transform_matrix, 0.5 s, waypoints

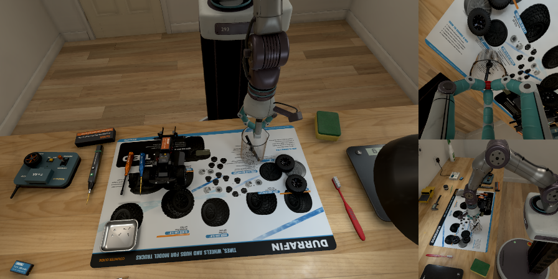R 437 29 120, 0 0 -100, 37 -93 0, 9, tips 0 -12 111, 10 6 111, -8 5 109. Camera 840 -83 610, -62 -2 -79, 5 100 -6
matrix: 0.928 0.374 0.002 0.437 0.374 -0.928 -0.001 0.029 0.002 0.002 -1.000 0.120; gripper: 0.009; thumb: 0.000 -0.012 0.111; index: 0.010 0.006 0.111; middle: -0.008 0.005 0.109

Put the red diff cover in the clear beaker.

matrix: 0.919 0.394 0.001 0.434 0.394 -0.919 -0.002 0.035 0.000 0.002 -1.000 0.104; gripper: 0.000; thumb: 0.000 -0.009 0.109; index: 0.008 0.002 0.108; middle: -0.007 0.005 0.109
